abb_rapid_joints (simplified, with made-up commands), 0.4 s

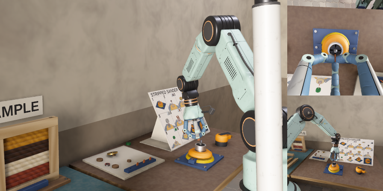R joints 37 32 97 -6 57 -96, 340 -320 945, -26 -1 -97, 45 89 -12, 2, tips 0 -10 132, 8 5 133, -6 4 132. Torso joints 288. Base. Camera -204 850 1365, 57 -80 -18, -81 -59 3
MoveAbsJ [37.5,32.5,97.1,-6.0,56.5,-96.2], v10, fine, tool0;
g_MoveTo 1.8;
Set_thumb [0.0,-9.6,132.3];
Set_index [8.3,4.9,132.8];
Set_middle [-6.3,3.9,132.5];
Set_torso [288.3];
Set_base [0.0,0.0,0.0];

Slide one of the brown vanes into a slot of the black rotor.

MoveAbsJ [37.4,33.9,95.9,-5.8,57.6,-95.0], v20, fine, tool0;
g_MoveTo 0.0;
Set_thumb [0.0,-7.3,131.4];
Set_index [5.9,2.0,130.7];
Set_middle [-5.3,3.8,132.1];
Set_base [0.2,0.1,0.0];
